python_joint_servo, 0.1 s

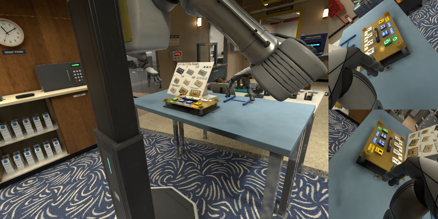R joints -5 47 -10 129 72 -79 -45, 395 -288 973, 0 0 -100, 18 98 0, 104, tips 9 -10 133, 26 112 135, 7 112 136, -11 44 72. L joints 7 81 -36 122 99 -45 -58, 402 371 973, 0 -1 -100, -16 99 0, 104, tips 9 10 133, 26 -113 135, 7 -113 135, -11 -43 72. Torso joints 919. Base. Camera -355 -594 1196, 62 71 -33, 73 -68 -9
right.servo_j([-0.094, 0.814, -0.181, 2.260, 1.259, -1.373, -0.781])
right.gripper.move(0.104)
right.move_thumb(0.009, -0.010, 0.133)
right.move_index(0.026, 0.112, 0.135)
right.move_middle(0.007, 0.112, 0.136)
right.move_ring(-0.011, 0.044, 0.072)
left.servo_j([0.127, 1.412, -0.634, 2.121, 1.723, -0.789, -1.004])
left.gripper.move(0.104)
left.move_thumb(0.009, 0.010, 0.133)
left.move_index(0.026, -0.113, 0.135)
left.move_middle(0.007, -0.113, 0.135)
left.move_ring(-0.011, -0.043, 0.072)
torso.move(0.919)
base.move(0.000, 0.000, 0.000)

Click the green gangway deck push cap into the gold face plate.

finish()
